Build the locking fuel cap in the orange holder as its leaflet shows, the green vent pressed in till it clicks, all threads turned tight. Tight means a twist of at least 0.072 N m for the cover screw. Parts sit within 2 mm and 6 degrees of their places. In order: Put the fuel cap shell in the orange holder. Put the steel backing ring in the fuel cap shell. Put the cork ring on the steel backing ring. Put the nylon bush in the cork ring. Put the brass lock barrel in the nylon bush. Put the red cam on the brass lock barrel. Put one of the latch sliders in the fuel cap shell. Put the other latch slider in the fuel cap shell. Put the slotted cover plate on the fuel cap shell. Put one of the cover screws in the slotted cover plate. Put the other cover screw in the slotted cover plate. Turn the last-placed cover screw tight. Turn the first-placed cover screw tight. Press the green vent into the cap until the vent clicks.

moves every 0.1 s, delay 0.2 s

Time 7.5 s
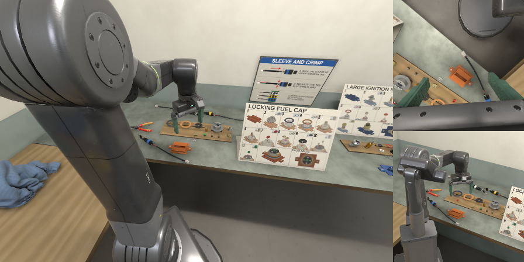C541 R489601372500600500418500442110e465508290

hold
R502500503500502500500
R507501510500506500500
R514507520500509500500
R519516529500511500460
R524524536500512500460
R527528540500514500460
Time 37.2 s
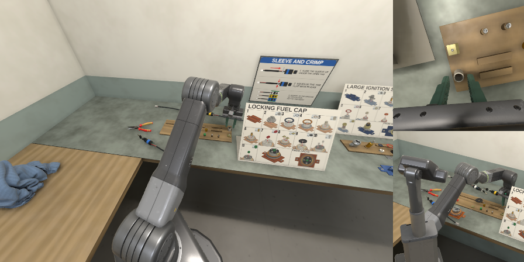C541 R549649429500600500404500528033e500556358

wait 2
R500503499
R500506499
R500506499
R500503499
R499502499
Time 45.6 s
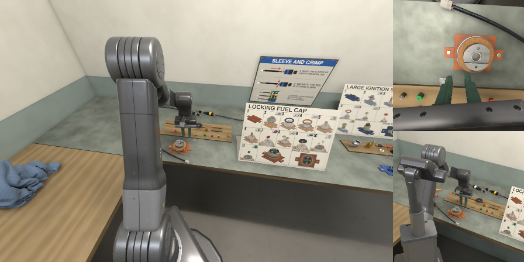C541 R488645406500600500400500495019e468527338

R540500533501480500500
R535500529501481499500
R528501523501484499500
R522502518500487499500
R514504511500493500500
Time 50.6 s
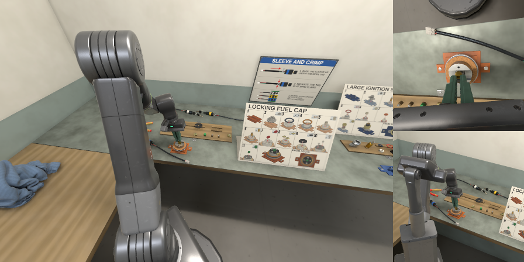C541 R473643394517599497403517516006e456521329

hold
R498500499
hold
R500500499501500505500
R502501499502500509500
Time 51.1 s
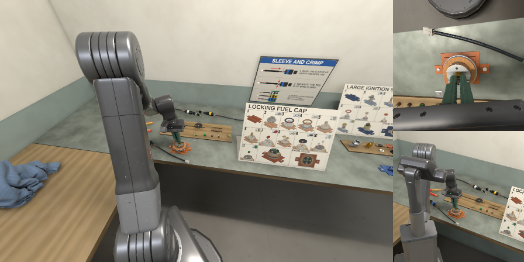C541 R472645394516599497403517515006e456522330

R503502499502500511500
R502502499502500511500
R501503498501500507500
R501504498
R500506499
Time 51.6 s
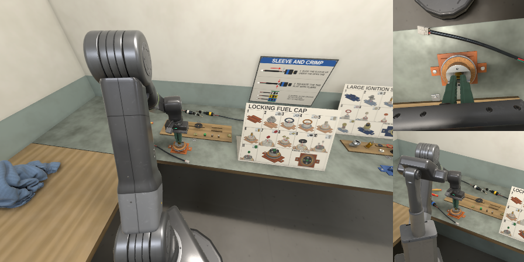C541 R473646393500600500401500516006e460521330

R500507499
R500507499
R500505499
R500502499
hold
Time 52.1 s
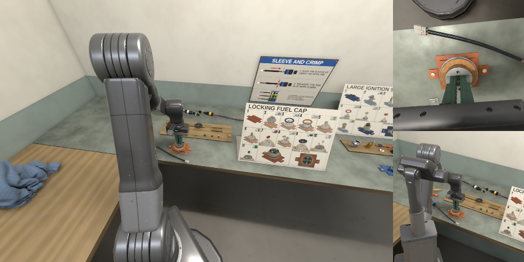C541 R473650393500600500401500516006e460523332

hold
hold
R500499499500500500510
R500499499500500500508
hold
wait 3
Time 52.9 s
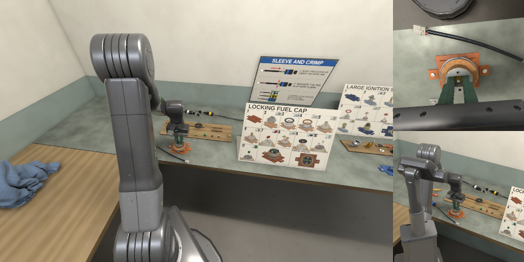C541 R473650393500600500401500516016e460523332

hold
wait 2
R499493499
R498488502
R495487515500499500500
R491491531500498500508
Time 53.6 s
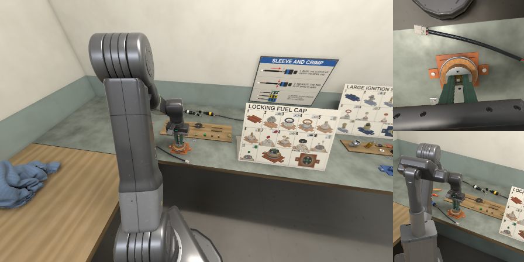C541 R473647394500600500401500516014e460522331

R487495544500498500500
R484499551500498500500
R485502549500497500500
R488506542501497500500
R491511531501498500500
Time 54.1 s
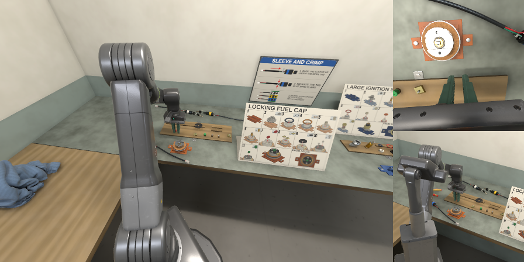C541 R466645417500600499401500512022e457531344

R493515520
R496514510501499500500
R498510503
R500505499
R500501499
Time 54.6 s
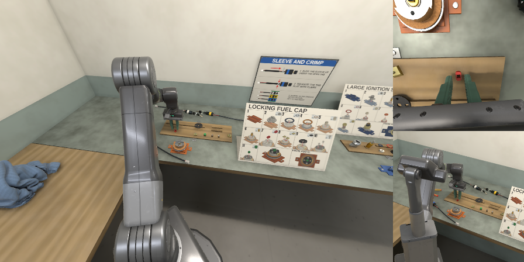C541 R463652427500600500400500509022e455539352

hold
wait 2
R500503499
R500506499
R500506499
R500504499
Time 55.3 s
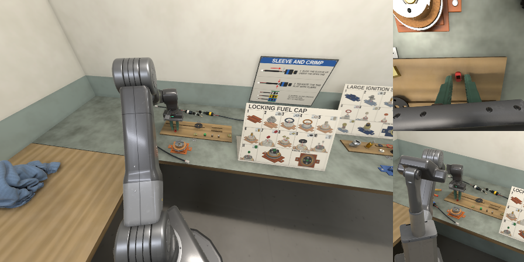C541 R463654427500600500400500509022e455540353

R500502498
R500501498
R500500499
hold
R500499499500500500478
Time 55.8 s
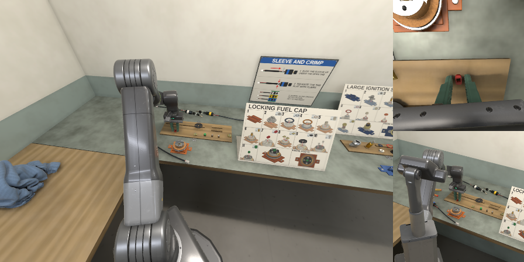C541 R463656427500600500400500509022e455541354

hold
hold
hold
hold
hold
hold
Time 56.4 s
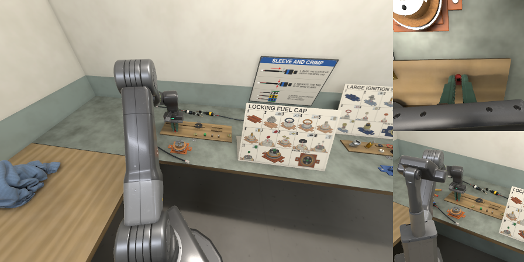C541 R463656427500600500400500509011e455541354

hold
R499490499
R500481496500501500500
R504474485500502500500
R508473472500502500500
R511479459500502500500
R513490450500502500500
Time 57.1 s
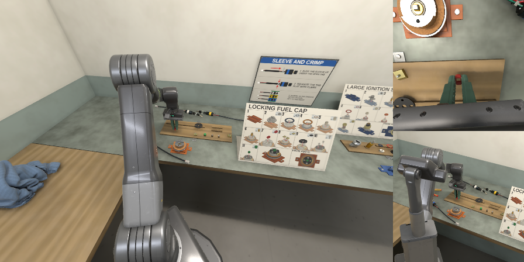C541 R466645419500600501401500512011e456533346

R514496451500502500500
R512498457499502500500
R510500465499502500500
R507502472
R504504482
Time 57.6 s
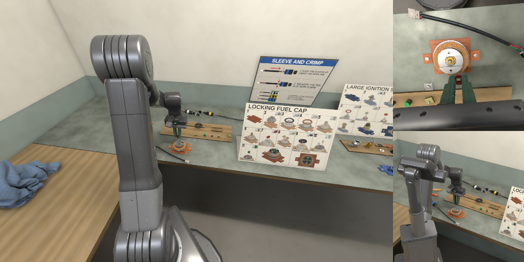C541 R472644398500600500401500515011e460522332

R502506491
R501504497
hold
hold
R500500498
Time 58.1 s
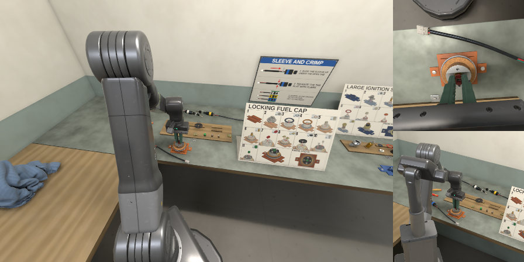C541 R473646394500600500401500515011e460521330

R500501499
R500502499
R500502499
R500502499
R500503499
R499503499
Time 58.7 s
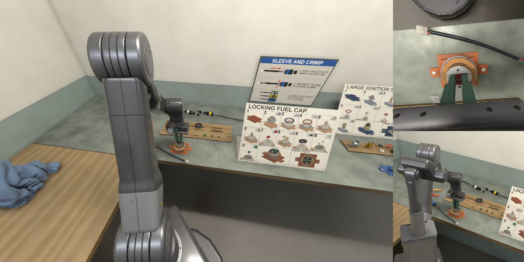C541 R473648394500600500401500515011e460522331

R499503499
R500502499
R500502499
hold
hold
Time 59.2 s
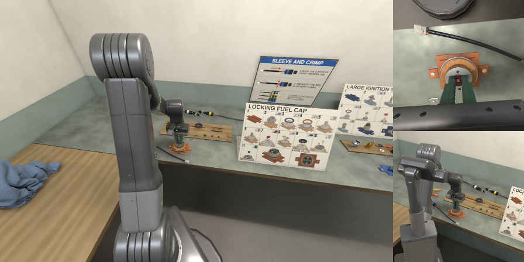C541 R473649394500600500401500515011e460523332

hold
R499499499500501500510
R499499499500501500508
R500499499
hold
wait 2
